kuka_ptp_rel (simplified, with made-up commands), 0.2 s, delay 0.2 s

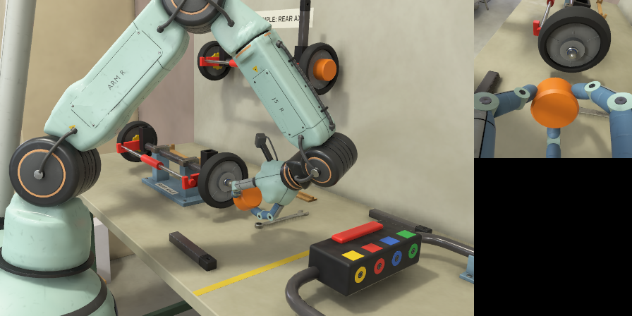R joints 39 25 111 46 88 -49, 329 -78 106, -1 86 -51, 95 -15 -27, 48, tips 0 -29 146, 28 17 145, -29 18 146. Torso joints 157. Base. Camera -219 -780 422, 57 78 -25, 81 -59 2

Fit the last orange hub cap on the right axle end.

PTP_REL {A1 -2.29, A2 3.19, A3 0.22, A4 4.01, A5 2.44, A6 2.23}
GRIP(33.7)
